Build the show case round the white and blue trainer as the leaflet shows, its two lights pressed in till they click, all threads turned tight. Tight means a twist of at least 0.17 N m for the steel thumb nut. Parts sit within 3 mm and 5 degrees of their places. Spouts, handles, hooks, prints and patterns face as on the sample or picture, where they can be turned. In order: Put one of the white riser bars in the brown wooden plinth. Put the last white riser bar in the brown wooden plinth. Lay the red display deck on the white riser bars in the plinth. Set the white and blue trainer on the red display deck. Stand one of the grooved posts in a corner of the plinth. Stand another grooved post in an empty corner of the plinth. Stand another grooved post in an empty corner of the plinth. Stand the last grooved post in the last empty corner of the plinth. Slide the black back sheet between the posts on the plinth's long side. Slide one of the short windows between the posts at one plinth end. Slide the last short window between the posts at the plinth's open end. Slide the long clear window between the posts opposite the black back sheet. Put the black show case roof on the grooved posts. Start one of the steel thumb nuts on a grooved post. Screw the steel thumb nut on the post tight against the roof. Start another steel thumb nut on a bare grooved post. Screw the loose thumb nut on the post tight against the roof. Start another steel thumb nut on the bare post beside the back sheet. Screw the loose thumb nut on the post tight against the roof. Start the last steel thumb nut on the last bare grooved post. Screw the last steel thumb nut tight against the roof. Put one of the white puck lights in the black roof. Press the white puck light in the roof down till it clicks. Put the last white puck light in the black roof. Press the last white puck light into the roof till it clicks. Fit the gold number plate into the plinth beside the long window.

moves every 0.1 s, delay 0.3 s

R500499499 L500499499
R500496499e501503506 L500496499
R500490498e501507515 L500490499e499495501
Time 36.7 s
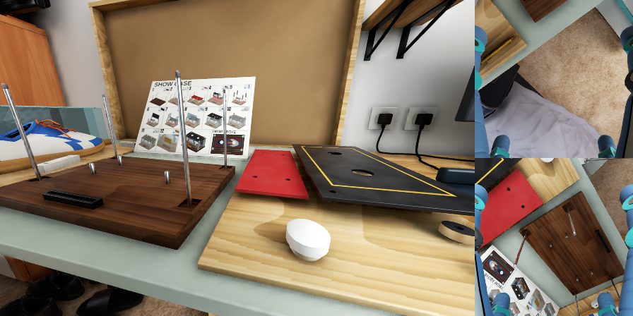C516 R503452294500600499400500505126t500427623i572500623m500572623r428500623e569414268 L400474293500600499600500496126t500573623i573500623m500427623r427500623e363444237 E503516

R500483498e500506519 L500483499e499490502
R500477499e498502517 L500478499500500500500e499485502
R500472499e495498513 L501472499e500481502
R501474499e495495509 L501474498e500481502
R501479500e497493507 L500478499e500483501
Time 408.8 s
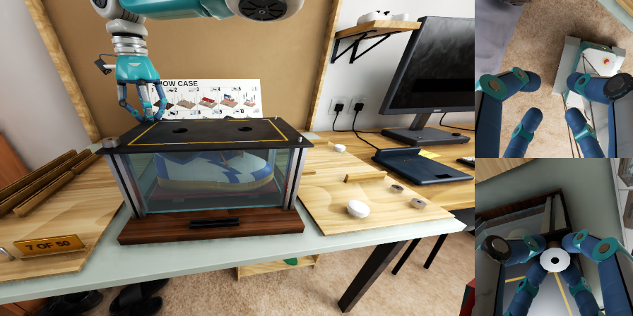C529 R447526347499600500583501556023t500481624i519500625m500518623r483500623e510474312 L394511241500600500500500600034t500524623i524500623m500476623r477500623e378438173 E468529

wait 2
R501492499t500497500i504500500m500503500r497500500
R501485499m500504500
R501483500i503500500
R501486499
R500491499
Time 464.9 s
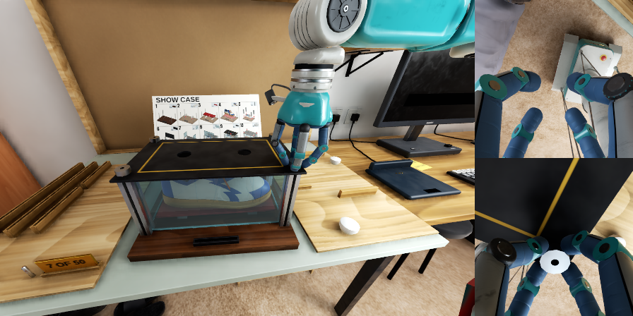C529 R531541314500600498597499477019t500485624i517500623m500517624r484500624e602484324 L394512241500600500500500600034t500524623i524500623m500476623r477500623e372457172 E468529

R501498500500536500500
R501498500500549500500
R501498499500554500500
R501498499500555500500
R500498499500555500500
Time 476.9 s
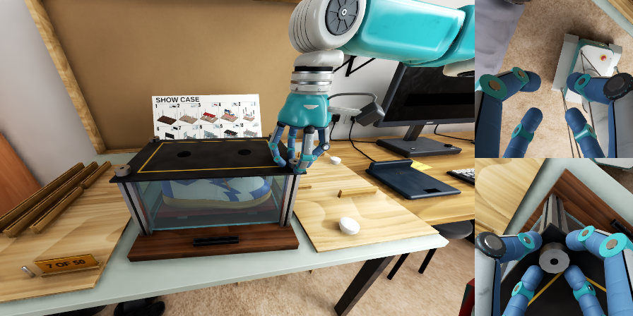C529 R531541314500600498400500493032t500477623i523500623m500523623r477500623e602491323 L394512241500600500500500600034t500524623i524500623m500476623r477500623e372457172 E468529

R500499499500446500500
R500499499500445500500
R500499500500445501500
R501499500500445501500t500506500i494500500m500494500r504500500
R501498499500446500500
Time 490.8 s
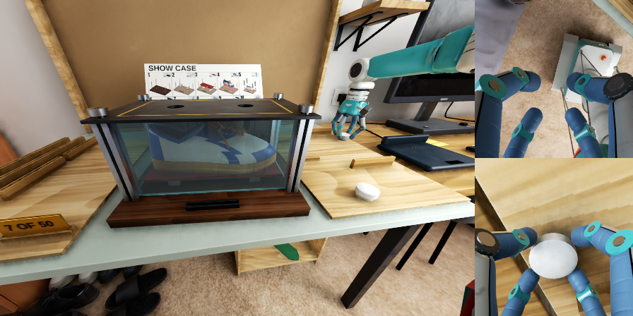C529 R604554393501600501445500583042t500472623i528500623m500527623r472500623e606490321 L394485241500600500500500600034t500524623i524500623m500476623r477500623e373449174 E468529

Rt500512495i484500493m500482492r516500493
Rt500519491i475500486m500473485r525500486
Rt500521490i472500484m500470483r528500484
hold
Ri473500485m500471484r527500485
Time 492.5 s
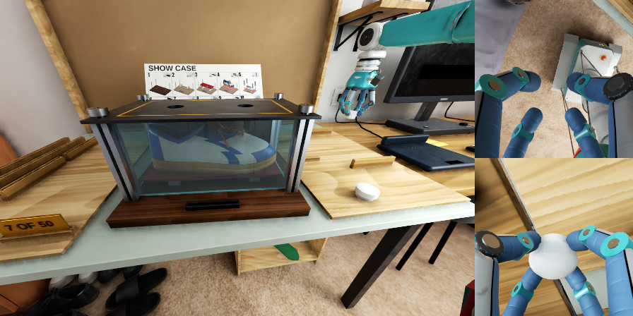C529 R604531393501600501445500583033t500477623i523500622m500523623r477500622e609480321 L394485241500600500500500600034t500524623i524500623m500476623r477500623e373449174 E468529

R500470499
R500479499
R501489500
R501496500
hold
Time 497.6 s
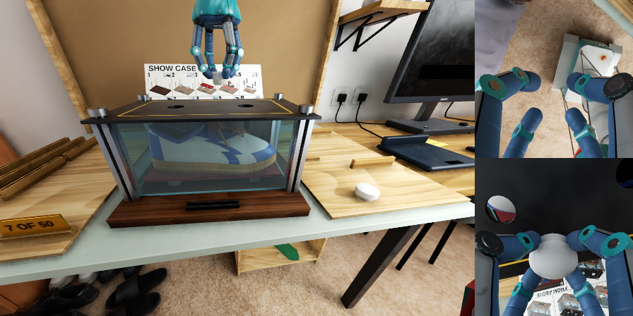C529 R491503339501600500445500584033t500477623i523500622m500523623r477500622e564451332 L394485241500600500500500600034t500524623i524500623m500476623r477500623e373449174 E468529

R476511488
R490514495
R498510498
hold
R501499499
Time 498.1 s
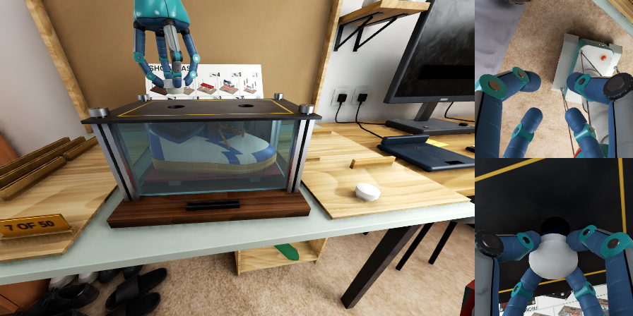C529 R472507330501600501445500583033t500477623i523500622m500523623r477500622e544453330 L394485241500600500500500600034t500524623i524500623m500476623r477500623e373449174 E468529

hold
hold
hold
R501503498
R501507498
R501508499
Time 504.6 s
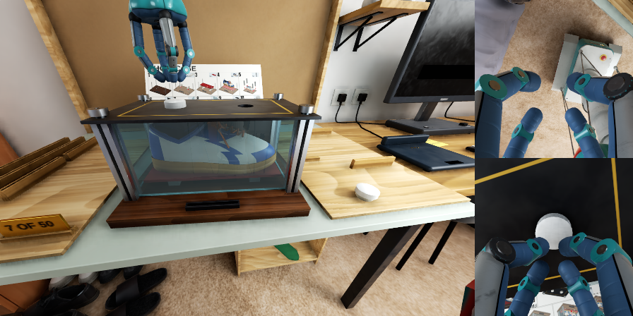C529 R472504330501600501445500584016t500485623i515500623m500515623r485500623e543452329 L394485241500600500500500600034t500524623i524500623m500476623r477500623e373449174 E468529

B500500491
R500499499 B500500476
R501499499 B500500459
R502499500 L502499500 B500498447
L501499502 B500497438
R501500501 B500495434
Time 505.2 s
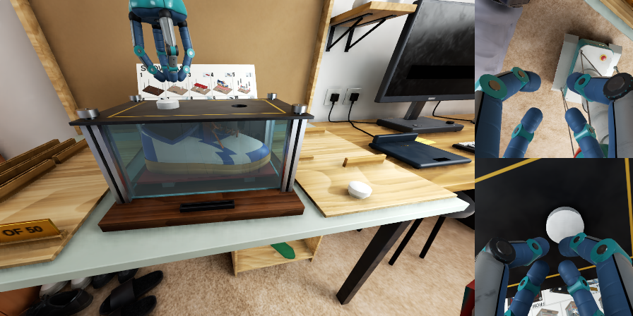C529 R472504330501600501445500583016t500485623i515500623m500515623r485500623e541452330 L394485241500600500500500600034t500524623i524500623m500476623r477500623e374449172 E468529

B500493437
B500490445
B500488458
R499499500 B499486473
L500499499 B498485489
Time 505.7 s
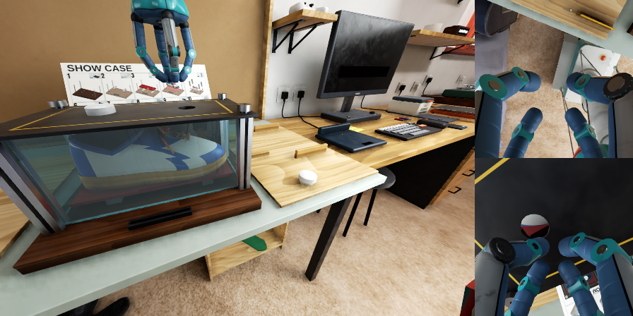C529 R472504330501600501445500584016t500485623i515500623m500515623r485500623e541453330 L394485241500600500500500600034t500524623i524500623m500476623r477500623e374449172 E468529

R499497497e497495498 L500499496
R500497497e499497499
Re499500500
hold
hold
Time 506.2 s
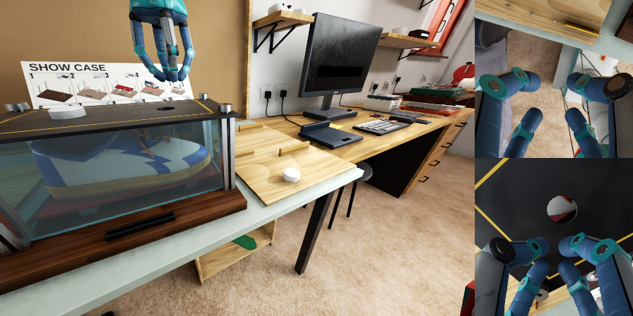C529 R472504330501600501445500584016t500485623i515500623m500515623r485500623e543452329 L394485241500600500500500600034t500524623i524500623m500476623r477500623e373449174 E468529

L501498498
hold
hold
hold
B500500500 E507498
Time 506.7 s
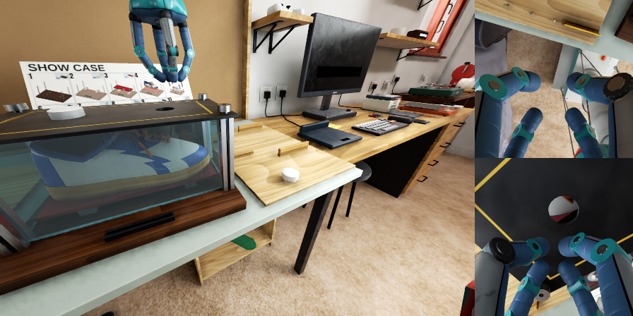C529 R472504330501600501445500584016t500485623i515500623m500515623r485500623e543452329 L394485241500600500500500600034t500524623i524500623m500476623r477500623e373449174 E468529

E529493
E560487
E585482
E593481
E578484
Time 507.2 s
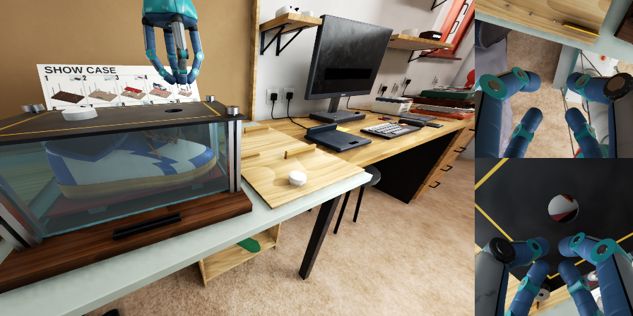C528 R479505332501600500451500587016t500485623i515500623m500515623r485500623e550452326 L395486248500600500507500600034t500524623i524500623m500476623r477500623e370449182 E472528

hold
hold
hold
hold
hold
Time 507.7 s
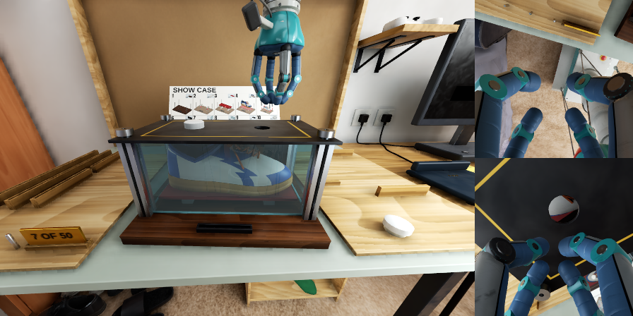C523 R522507332501600500488500599016t500485623i515500623m500515623r485500623e585454300 L412488287500600500545500590034t500524623i524500623m500476623r477500623e364451237 E495523

hold
hold
R508499495500497500500t500494500i506500500m500506500r495500500
R517499490500493500500t500486500i514500500m500514500r486500500
R526499484500488500500t500483500i517500500m500517500r483500500
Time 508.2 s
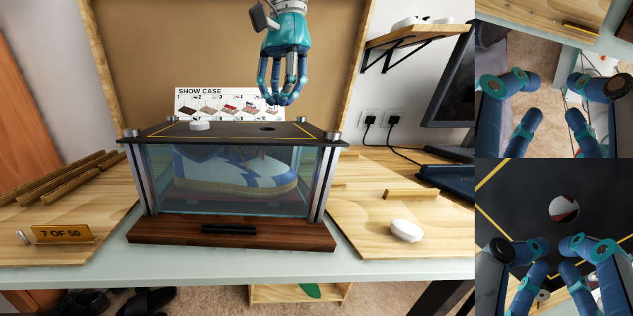C523 R523507332501600500489500599016t500485623i515500623m500515623r485500623e586454298 L413488288500600500546500589034t500524623i524500623m500476623r477500623e364451239 E495523

R532500480500485500500t500488500
R536501479500484500500
R537501479500483500500
R537500478499482500500
R536500478499483500500
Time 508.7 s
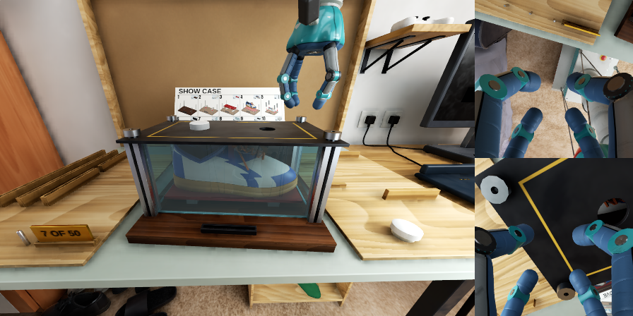C523 R536507324501600500470500596049t500468623i531500623m500531623r469500623e598454295 L413488288500600500546500589034t500524623i524500623m500476623r477500623e364451239 E495523

R537501479500483500500e535498474
R538502478500483500500
R537507478499484500500
R536514479499484500500
R533522481499485500500
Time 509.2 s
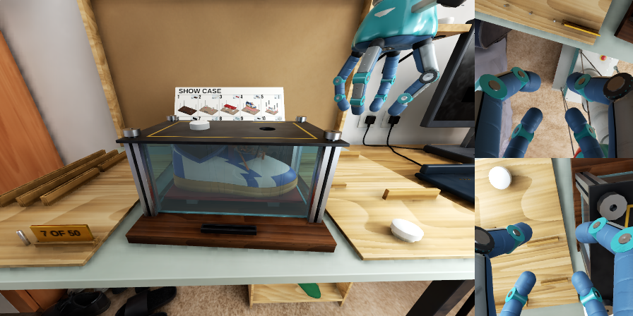C523 R556508313500600500441500580052t500467623i533500623m500533623r467500623e619455283 L413488288500600500546500589034t500524623i524500623m500476623r477500623e364451239 E495523

R528529484500487500500
R521535488500490500500
R515537491500493499500
R510539494500496499500
R506540497500498500500e500513503
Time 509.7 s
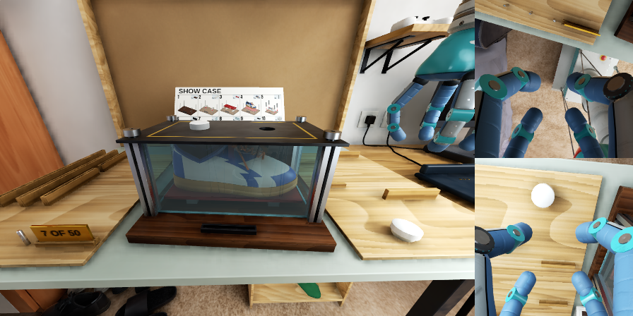C523 R574520302499600499421500561052t500467623i533500623m500533623r467500623e635458267 L413488288500600500546500589034t500524623i524500623m500476623r477500623e364451239 E495523

R503540498
R501537499500499500500
R500530500
R500520500
R500510499
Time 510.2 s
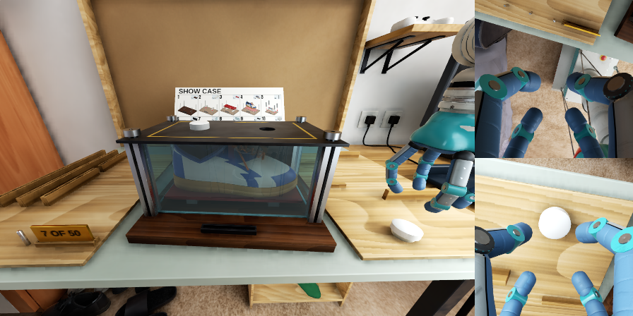C523 R578543300499600499417500556052t500467623i533500623m500533623r467500623e637465266 L413488288500600500546500589034t500524623i524500623m500476623r477500623e364451239 E495523

hold
hold
hold
R500506500
R499514500
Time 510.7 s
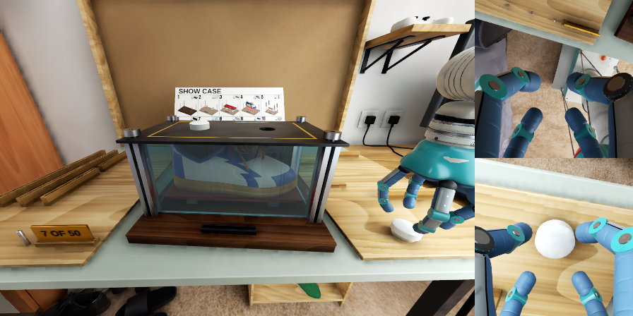C523 R578551300499600499417500556052t500467623i533500623m500533623r467500623e636471268 L413488288500600500546500589034t500524623i524500623m500476623r477500623e364451239 E495523

R499517499
R500514499
R500507500
hold
R500499499
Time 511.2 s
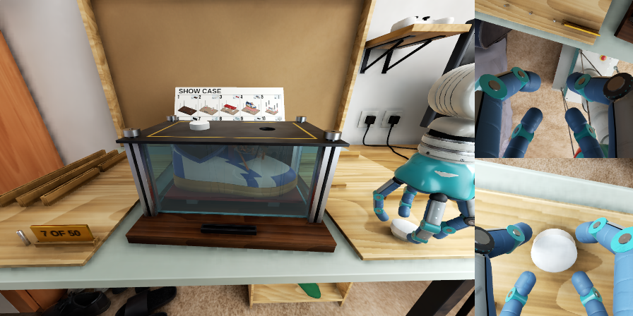C523 R577556300500600499417500556052t500467623i533500623m500533623r467500623e636474269 L413488288500600500546500589034t500524623i524500623m500476623r477500623e364451239 E495523

Rt500505500i496500500m500496500r505500500
Ri495500500m500495500
Rt500506500m500495500r506500500
Rt500506500i495500500m500495500r506500500
Rt500505500i495500500m500495500r506500500
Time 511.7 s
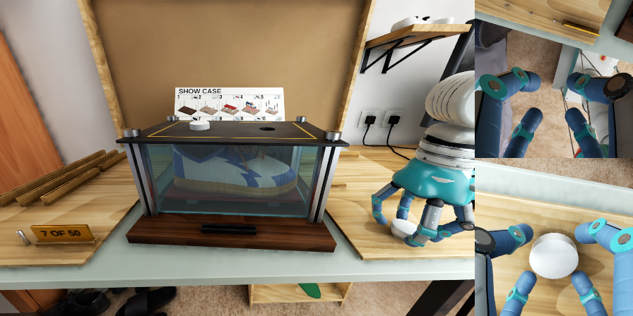C523 R577558300500600499417500556048t500470623i531500623m500531623r469500623e636475270 L413488288500600500546500589034t500524623i524500623m500476623r477500623e364451239 E495523

Rt500506500i495500500m500495500r506500500
Rt500501500i498500500m500499500r503500500
Rt500508496i489500496m500488495r512500495
Rt500516492i479500490m500477489r522500489
Rt500521489i471500484m500470484r529500483
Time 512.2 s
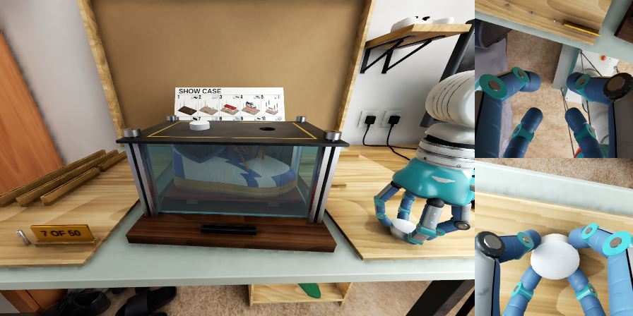C523 R577558300500600499417500556037t500476624i526500623m500526624r476500624e636475270 L413488288500600500546500589034t500524623i524500623m500476623r477500623e364451239 E495523

Ri472500485
Rm500472485
hold
hold
R500487499
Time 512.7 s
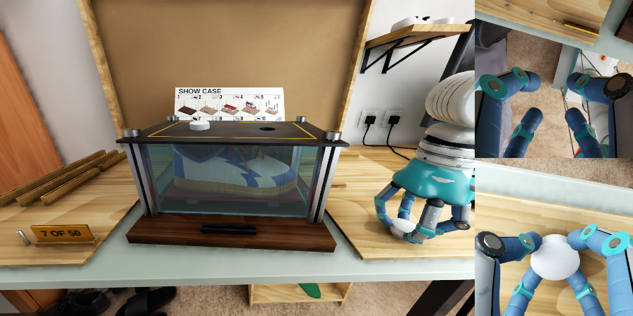C523 R577558300500600499417500556033t500478623i524500622m500524623r478500623e636475270 L413488288500600500546500589034t500524623i524500623m500476623r477500623e364451239 E495523

R500475499
R500464500
R500458499
R500455499
R500454499
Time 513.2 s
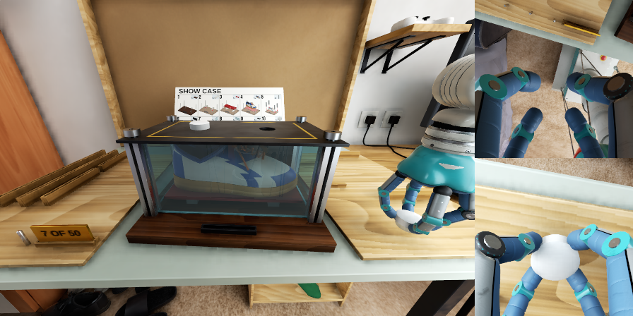C523 R577551300500600499417500556033t500478623i524500622m500524623r478500623e636472269 L413488288500600500546500589034t500524623i524500623m500476623r477500623e364451239 E495523

R500454499
R500455499e500478492
R499455499e500481493
R497456500e498486497
R488460505e491488509
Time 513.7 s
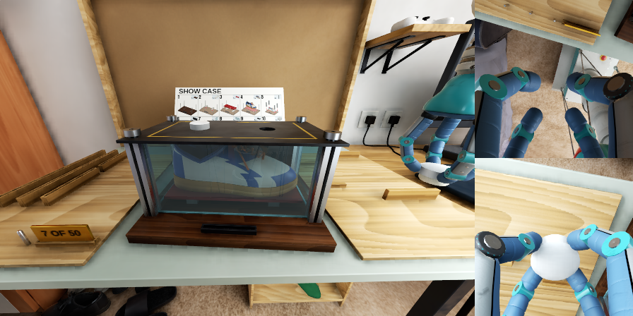C523 R577529300500600499417500556033t500478623i524500622m500524623r478500623e638462264 L413488288500600500546500589034t500524623i524500623m500476623r477500623e364451239 E495523

R476466511
R463480517
R455492522
R452497523
R451499523500501501500
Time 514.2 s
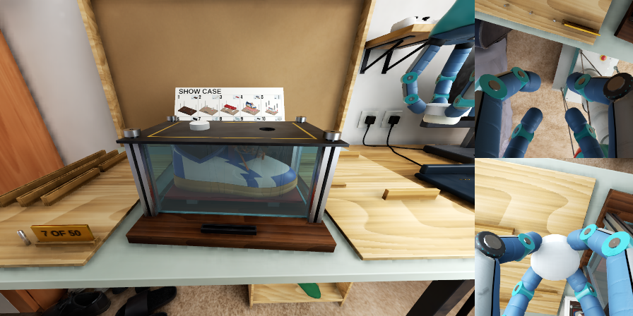C523 R570506304500600499417500556033t500478623i524500622m500524623r478500623e634453267 L413488288500600500546500589034t500524623i524500623m500476623r477500623e364451239 E495523

R452499522
R451499522
R451499522e452499525
R452500522500500500500
R455501521
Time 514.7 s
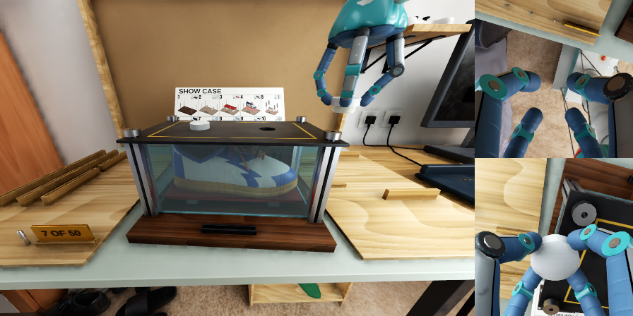C523 R543506317500600498417501556033t500478623i524500622m500524623r478500623e612455288 L413488288500600500546500589034t500524623i524500623m500476623r477500623e364451239 E495523

R459505518
R474511512
R490515505
R498510500
R500503499
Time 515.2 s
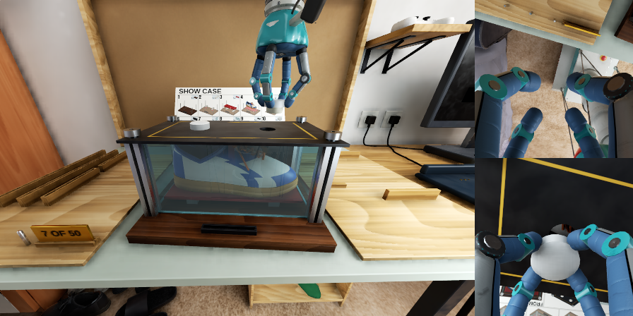C523 R519508328500600498417501556033t500478623i524500622m500524623r478500623e586457299 L413488288500600500546500589034t500524623i524500623m500476623r477500623e364451238 E495523

R500499499
hold
R501499499
R501504499
R502508499
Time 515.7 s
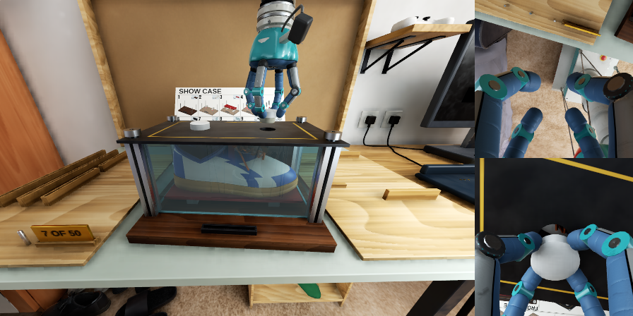C523 R518512329500600499417501556033t500478623i524500622m500524623r478500623e583459300 L413488288500600500546500589034t500524623i524500623m500476623r477500623e364452239 E495523

R502509499
R501507499
R500506499
R500506499
R500504499
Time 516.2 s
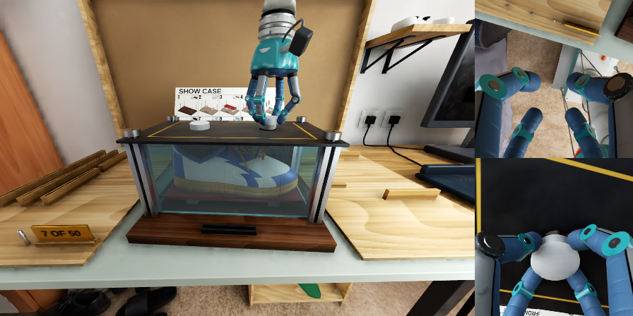C523 R518516329500600499417500556033t500478623i524500622m500524623r478500623e584461300 L413488288500600500546500589034t500524623i524500623m500476623r477500623e364451239 E495523

hold
hold
Rt500510496i485500494m500485494r515500494
Rt500500499i499500500m500499500r501500500
Rt500499500i501500500m500501500r499500500
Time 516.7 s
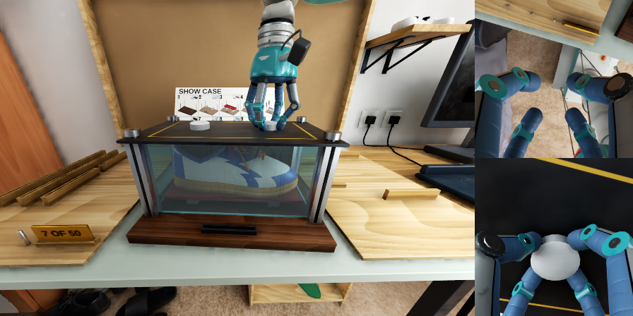C523 R518518329500600499417500556033t500478623i524500622m500524623r478500623e584463301 L413488288500600500546500589034t500524623i524500623m500476623r477500623e364452239 E495523

Rt500498500i502500500m500502500r498500500
Rt500497500i503500500m500503500r497500500
Rt500497500i503500500m500503500r497500500
Rr497500500
Ri500500499m500502500r497500500
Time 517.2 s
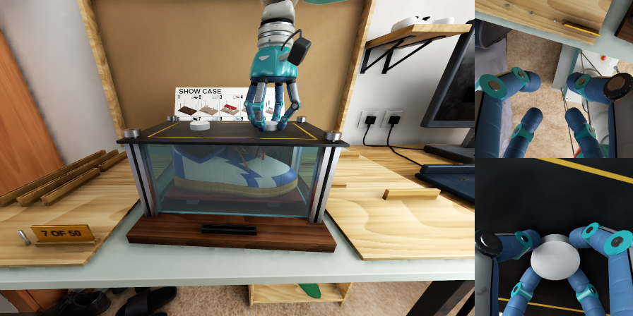C523 R518518329500600499417500556038t500475623i527500623m500527623r475500623e584463301 L413488288500600500546500589034t500524623i524500623m500476623r477500623e364452239 E495523

Rm500502500r497500500
hold
R500497500
R500492500
R499489499t500499500i501500501m500499500
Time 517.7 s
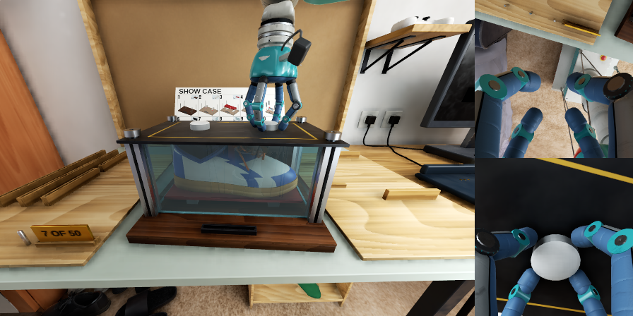C523 R518518329500600499417500556043t500473623i528500622m500529623r472500623e584463301 L413488288500600500546500589034t500524623i524500623m500476623r477500623e364452239 E495523

R499489499m500499500
R499491499t500498500
Ri501500500
Rm500501500
Rt500504500i496500500m500496500r503500500
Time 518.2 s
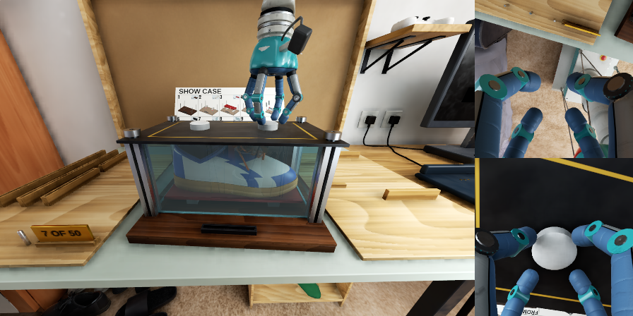C523 R518514329500600499417500556044t500472623i529500623m500529623r471500623e584461300 L413488288500600500546500589034t500524623i524500623m500476623r477500623e364452239 E495523

Rt500511500i489500500m500489500r511500500
Rt500511500i489500500m500489500r511500500
Rt500510500i489500500m500489500r511500500
Rt500505498i492500497m500492497r507500497
Rt500502500i497500500m500497500r503500500
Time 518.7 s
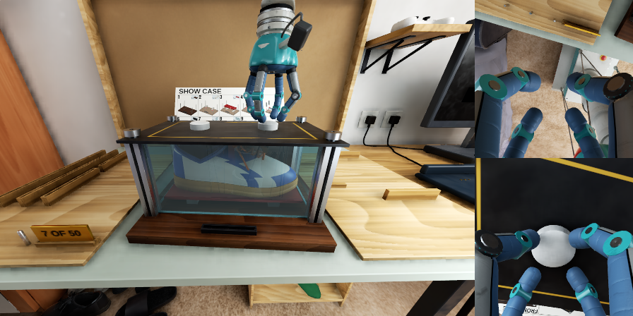C523 R518514329500600499417500556037t500475623i526500623m500526623r474500623e583461300 L413488288500600500546500589034t500524623i524500623m500476623r477500623e364451239 E495523

Rt500504498i493500497m500494497r507500497
Rt500511495i484500492m500484492r516500492
Rt500501499i498500499m500498499r502500499
Rt500505498i492500497m500492497r507500497
R500499499t500495502i505500503m500505503r494500503
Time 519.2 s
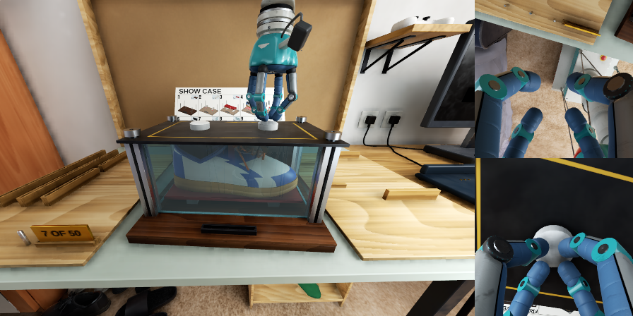C523 R518514329500600499417500556013t500486621i512500621m500513621r487500621e583461300 L413488288500600500546500589034t500524623i524500623m500476623r477500623e364452239 E495523

R500503500t500502499i496500498m500496498r504500498
R500506500t500496503i507500503m500506503r494500504
R500508499t500497503i506500503
R500509499t500495503i504500503m500504503r495500503e501502500
R501514499t500499501i497500500m500498500r502500500
R501516500t500503499i493500497m500493497r506500497
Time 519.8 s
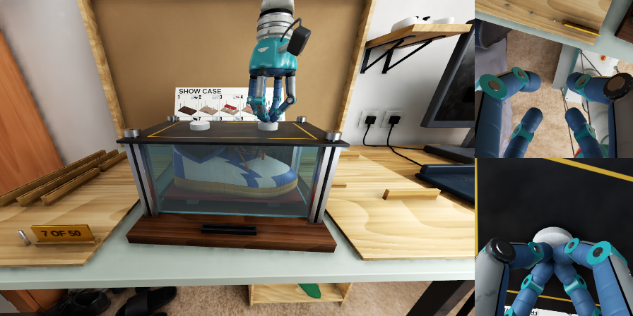C523 R518515329500600499417500556006t500490620i509500620m500509620r491500620e583461300 L413488288500600500546500589034t500524623i524500623m500476623r477500623e364451239 E495523

R501516500t500501500i495500498m500496498r504500498
R500515500t500500501i499500500m500498500r501500500
R500508500m500499500
R500501500t500500501i498500499m500498499r502500499
R500495500i499500499r501500499
